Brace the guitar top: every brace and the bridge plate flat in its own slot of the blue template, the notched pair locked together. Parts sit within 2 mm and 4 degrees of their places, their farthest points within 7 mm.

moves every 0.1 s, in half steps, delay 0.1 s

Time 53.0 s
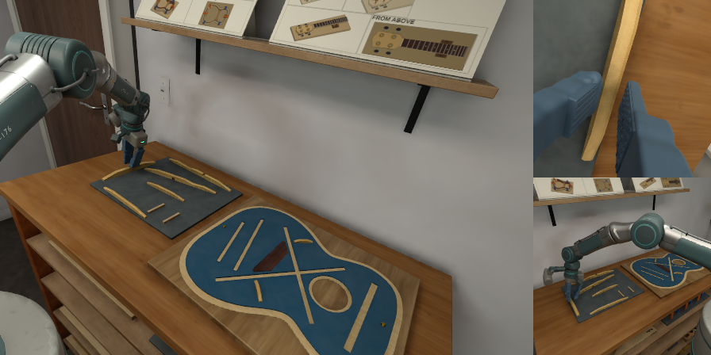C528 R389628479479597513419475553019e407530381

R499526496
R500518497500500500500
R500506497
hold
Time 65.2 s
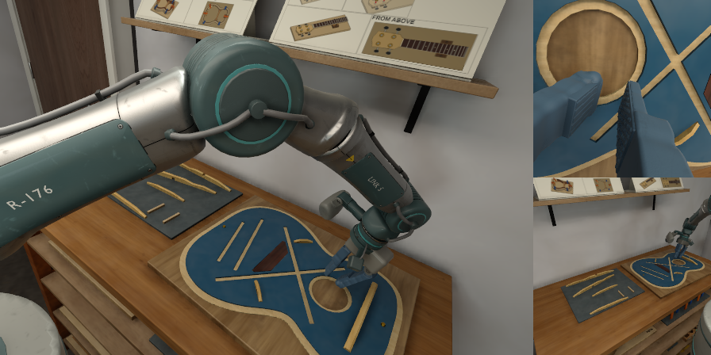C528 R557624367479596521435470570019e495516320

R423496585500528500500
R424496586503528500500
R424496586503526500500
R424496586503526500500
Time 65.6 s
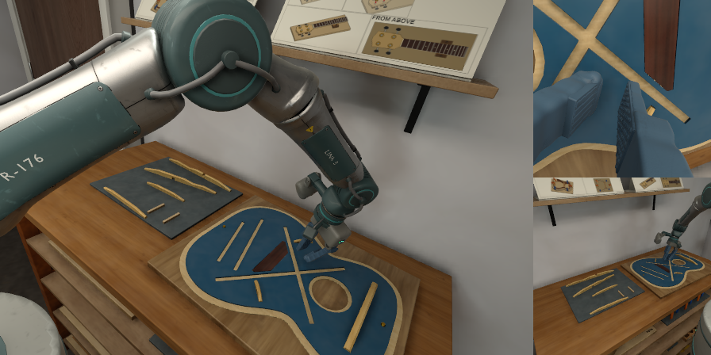C528 R540624387484595526452470582019e483507330

R424496586501528501500
R423496585501528501500
R424496586503528500500
R424496586501528499500
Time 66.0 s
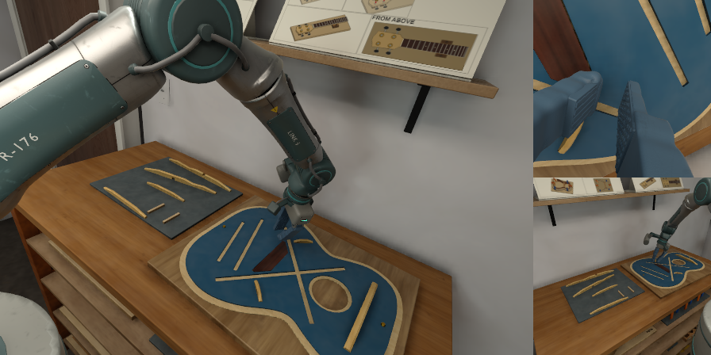C528 R525624405489595529469469590019e474503338

R424498583501528499500
R426498585503528500500
R426498585503528500500
R426496585501528499500
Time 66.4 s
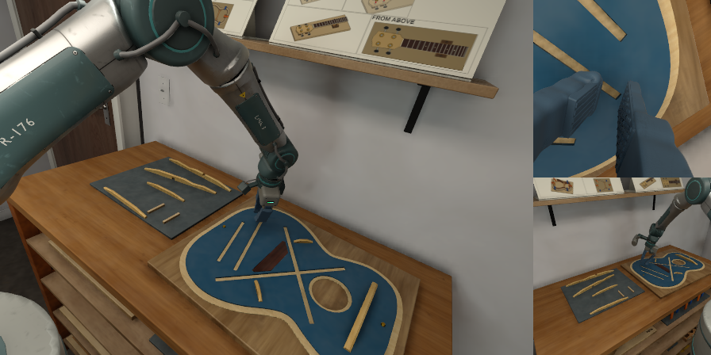C528 R512624420495595532486468594019e467502344

R424496586501526499500
R424496586503528500500
R426498585503528500500
R427498584501528501500
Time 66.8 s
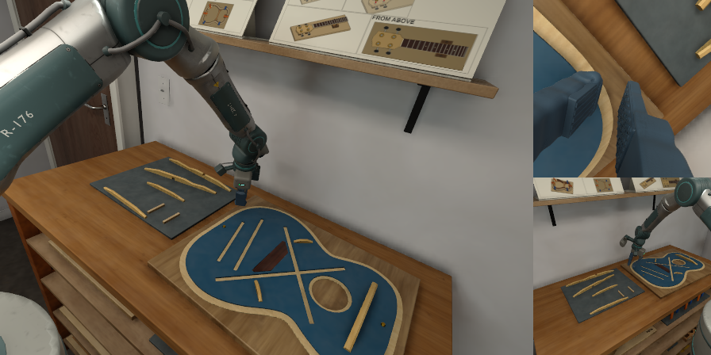C528 R496624438501595533504467594019e457502353

R427498584501528499500
R426496585501528499500
R424496583501528499500
R427496584503528500500
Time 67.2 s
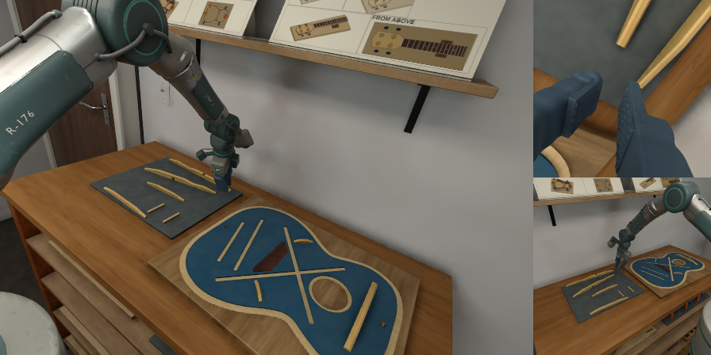C528 R480623458509594532524467591019e444508364

R427498584503528500500
R429498582503528500500
R432500577501526499500
R438502569501524499500
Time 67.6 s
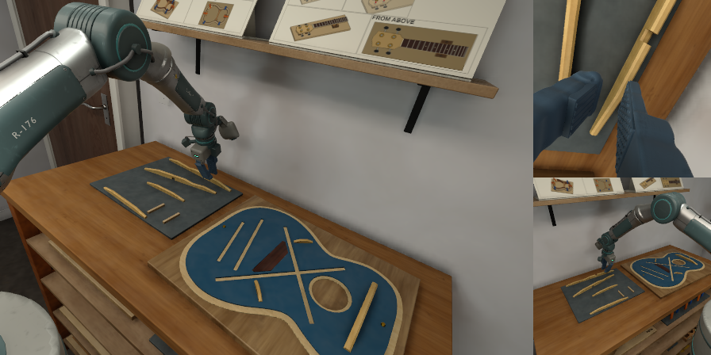C528 R467624473514594531539466586019e437515371

R449504557503520500500
R459506547503516500500
R470508535503512500500
R476510524501510499500
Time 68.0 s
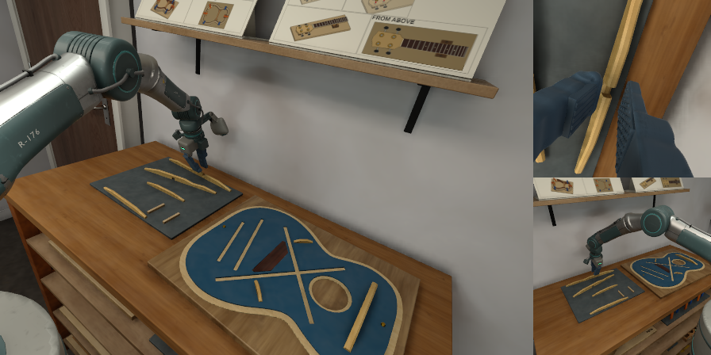C528 R456625486519594529551466579019e428528380

R487510512
R494508505
R499506499
hold
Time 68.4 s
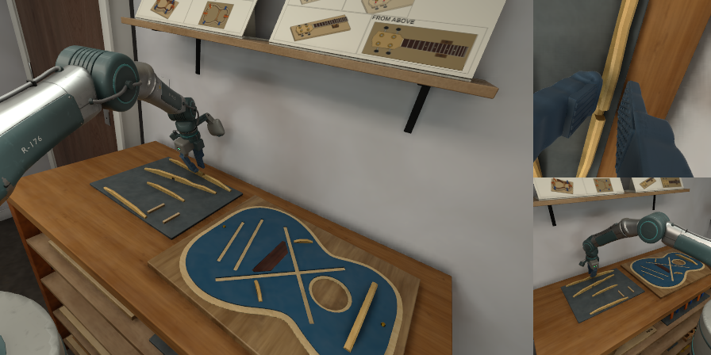C528 R454628488520594529553465577019e427532381

hold
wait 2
R502496496
R506496495
hold
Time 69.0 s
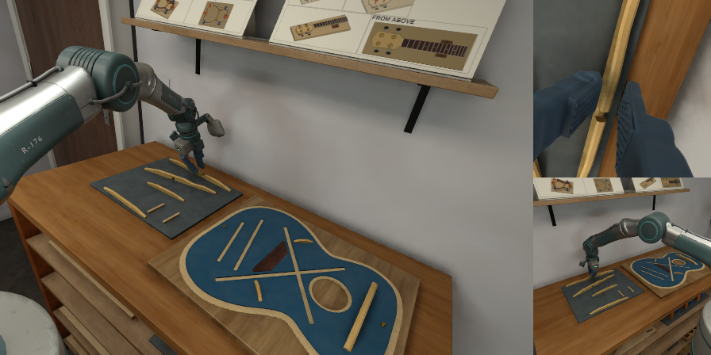C528 R454628488520594529553465577019e427532381

hold
hold
R500500494500500500496
R500504494
R502516496
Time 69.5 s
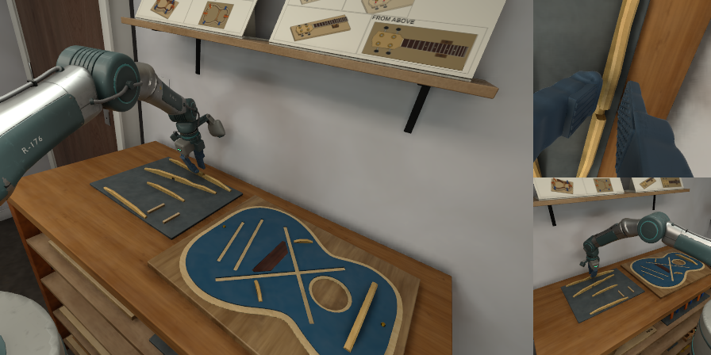C528 R455629487520594529553465577015e427532381

R503524497
R504526499
R501516499
R500506497
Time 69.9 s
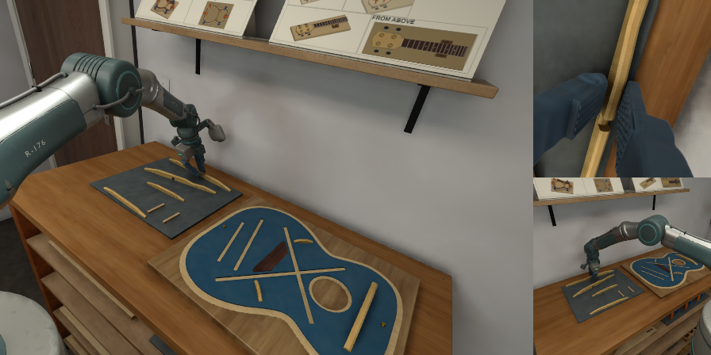C528 R455634488520594528553465577015e428536382

hold
hold
R500498497501500501493
hold
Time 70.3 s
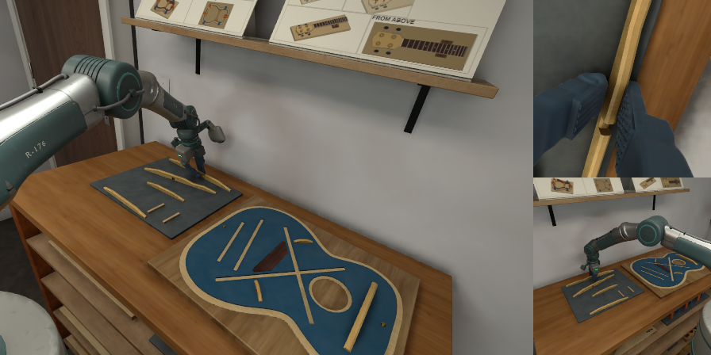C528 R455634488520594529553465577015e428536382

R502496496500500500500
hold
hold
R499496496500500500497
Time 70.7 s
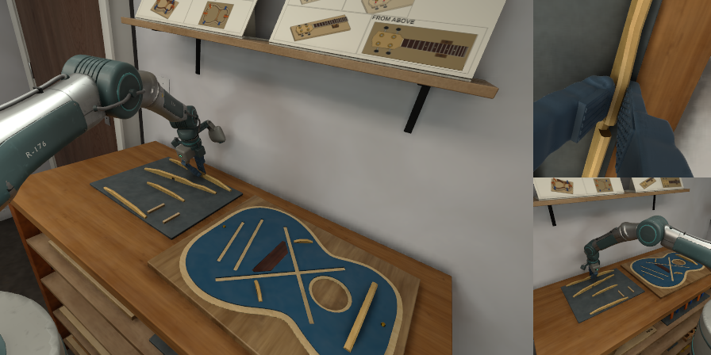C528 R455634488520594529553465577009e428536382

hold
hold
hold
R500486497
R500474497
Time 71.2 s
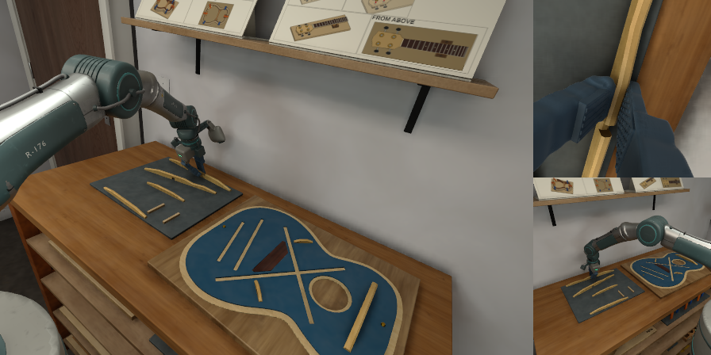C528 R455634488520594528553465577009e428536382

R500462497
R502460496
R502472496
hold
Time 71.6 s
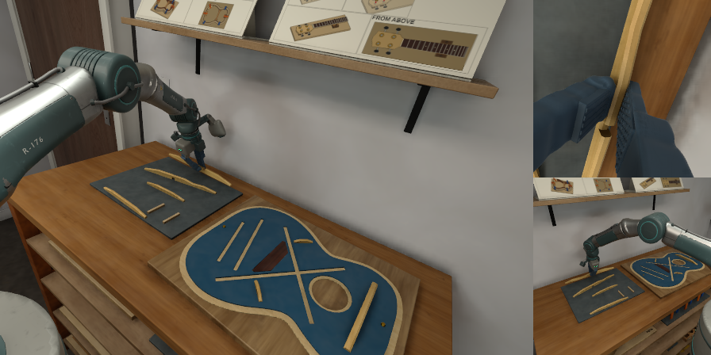C528 R455627488520594529553465577009e427533381

hold
hold
hold
R505486490
R511478482500498500500
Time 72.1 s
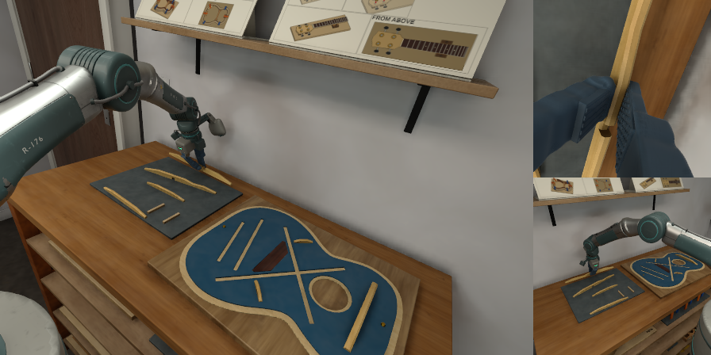C528 R455627488520594528553465577009e428531381

R519474467501494501500
R528480453501492501500
R539484439501488499500
R548488428501486499500
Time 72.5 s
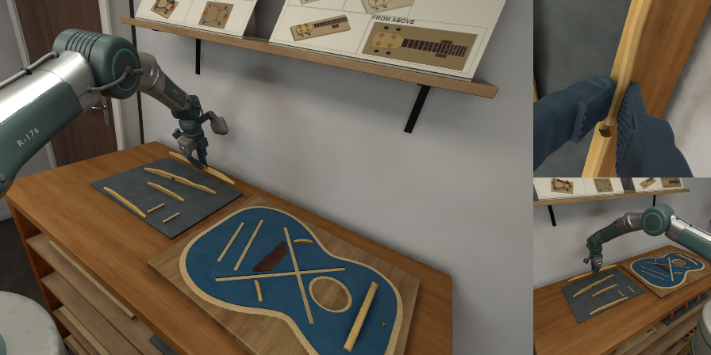C528 R458623482518594530550465579009e430524377

R555490414500484500500
R561492406501482501500
R564496403501480501500
R565496402500480500500
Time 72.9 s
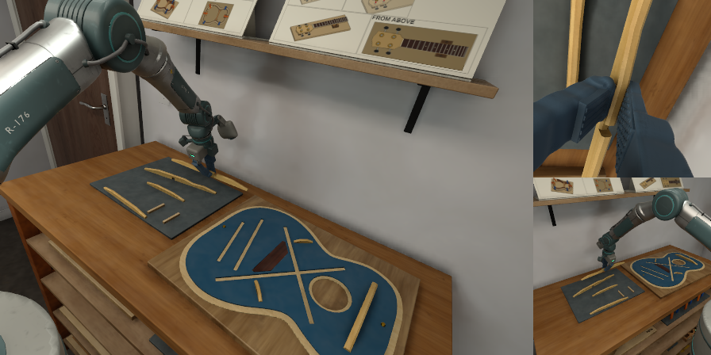C528 R471622464515593533539464584009e438507366

R565496402500480500500
R562496402500480500500
R562498402500482500500
R562498402500480500500
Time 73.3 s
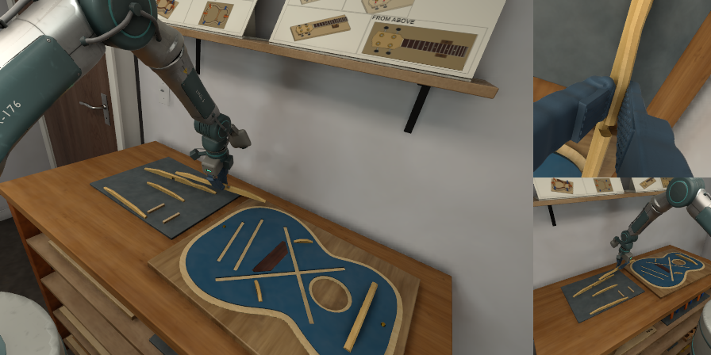C528 R484622445510593536527463589009e447498355

R562498402501480501500
R564498403501480501500
R564496403500480500500
R562498402500480500500
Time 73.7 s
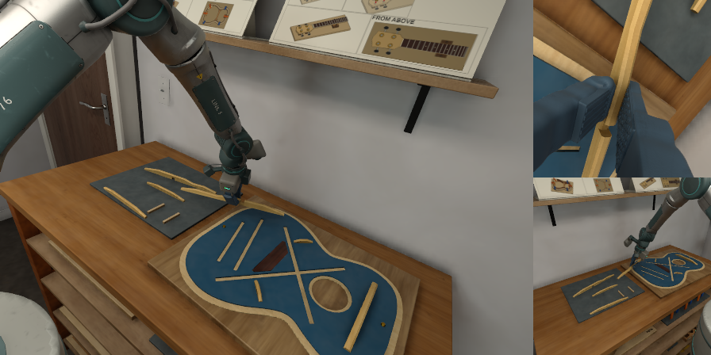C528 R495622428505592538517462591009e454495347

R561496403501480499500
R561498403501480499500
R561498403500480500500
R561498403501480501500
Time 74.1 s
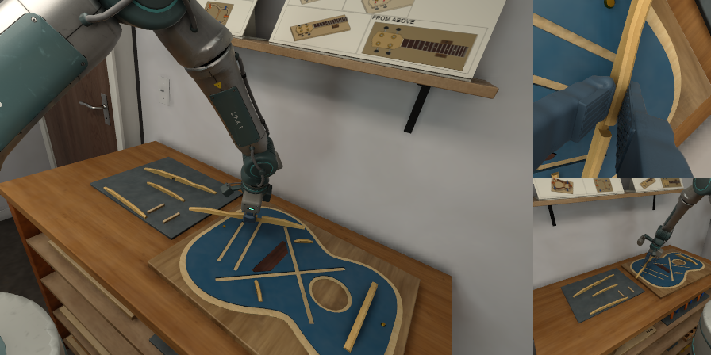C528 R510622406500592539503461592009e465492334

R561498403501480501500
R559500404500480500500
R555500411500482500500
R549502419500484500500
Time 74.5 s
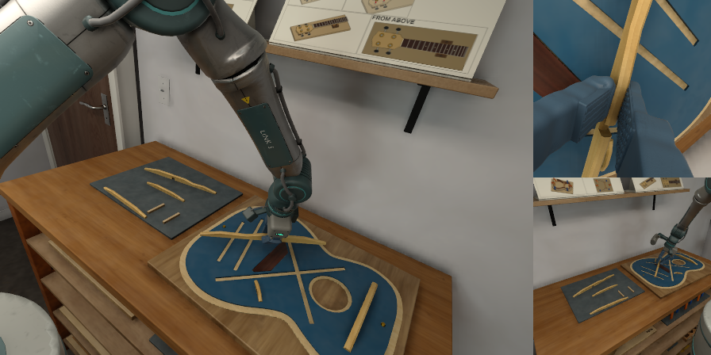C528 R521622389494592540491460591009e472493326

R541506432500486500500
R533508444500488500500
R524512460500492500500
R516516473500494500500
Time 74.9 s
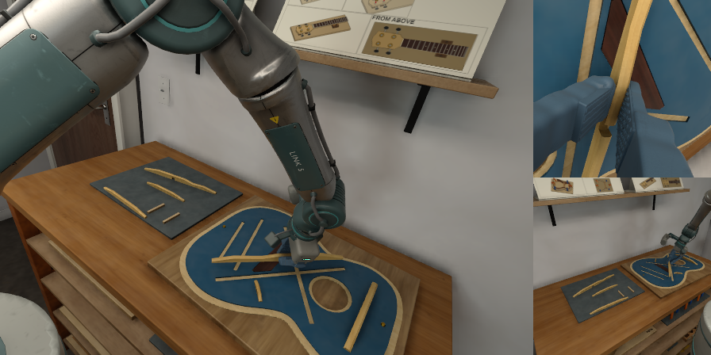C528 R532624373489591539481459589009e480496318

R506516486
R500512494499500499500
R496506498
hold
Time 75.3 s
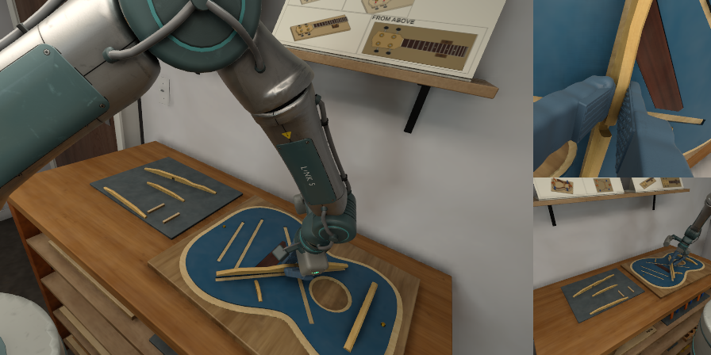C528 R533627370489591539480460589009e482498318

hold
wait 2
R496498501
R494498502
hold
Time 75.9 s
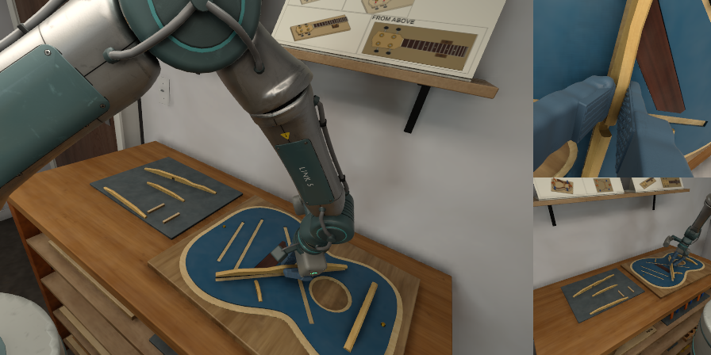C528 R533627371489592539480460589009e482498318

hold
hold
R499502501
R498508504
R497510505
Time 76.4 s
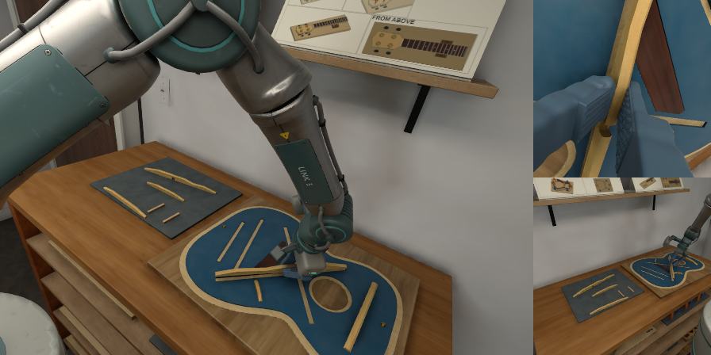C528 R533628371489592539480460589009e482499319

R497506503
hold
hold
hold
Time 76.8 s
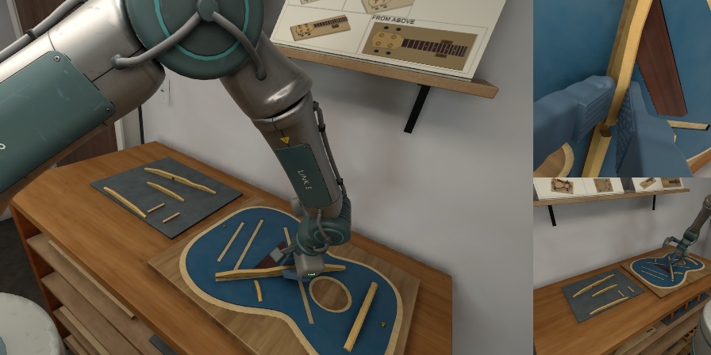C528 R533630372489592539480460589009e483499319

R499498499
R499500499
R499500499
R500498500500498500500
R500500500501498499500
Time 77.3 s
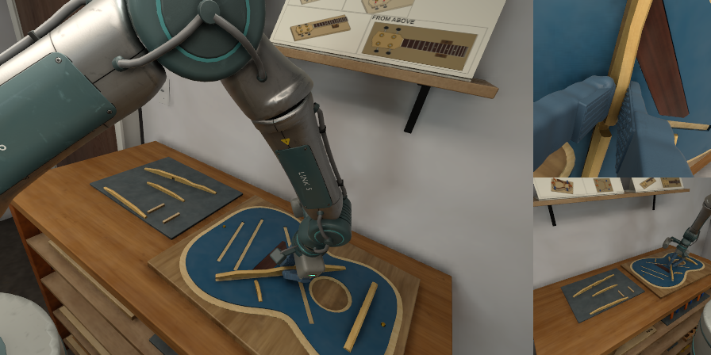C528 R533630372489592539480460589009e483500319

R499502499
R496504498502500496500
R496504498
R496500498500500497500
